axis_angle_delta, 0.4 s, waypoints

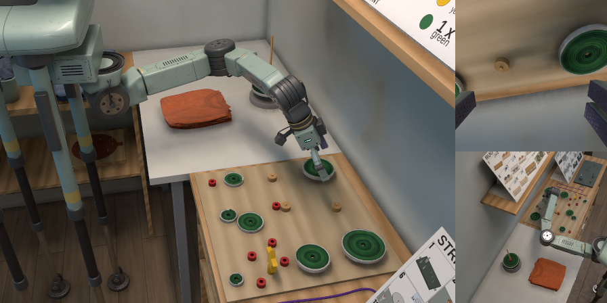R 811 -245 920, 46 -6 -89, 15 99 1, 120. Base. Camera 450 -1233 1728, 8 80 -60, 99 -10 0

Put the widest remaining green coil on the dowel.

position: 3.4 -14.4 -2.7; rotation: -0.12 -0.03 -0.99 4.5
base: 0.0 0.0 0.0
